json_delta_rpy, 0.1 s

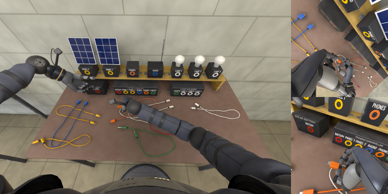R 507 148 41, 0 43 -90, 100 0 0, 5, tips 18 33 106, 19 60 108, 6 45 62, -10 43 56, -22 42 51. L 533 265 230, -3 -97 -26, -25 -24 94, 71, tips 15 12 123, 15 -104 124, 6 -44 74, -10 -40 66, -21 -39 60. Base. Head 0 53. Camera 124 0 655, 61 0 -80, 0 -100 0

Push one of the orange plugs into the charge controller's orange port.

{"right": {"position": {"x": 2.3, "y": -7.1, "z": 0.1}, "rotation": {"roll": 0.1, "pitch": 0.0, "yaw": -4.1}, "grip": 0.00, "thumb": {"thumb_x": 0.2, "thumb_y": -2.0, "thumb_z": 1.0}, "index": {"index_x": 0.3, "index_y": 1.0, "index_z": 1.0}}}
